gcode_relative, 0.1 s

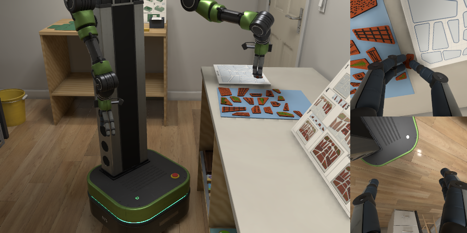R 58 -218 650, 12 -9 -99, 94 -32 14, 126, tips 0 -75 146, 12 74 147, -12 74 147. L 483 312 889, 0 -2 -100, -36 93 -2, 6, tips 0 10 144, 12 -13 147, -12 -13 146. Base. Camera 1209 -949 1347, -63 64 -43, 71 70 1

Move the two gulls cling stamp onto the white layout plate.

T2 G91 G1 X-15.0 Y24.1 Z-0.1 A-0.2 B-0.1 C-10.5 S0.0
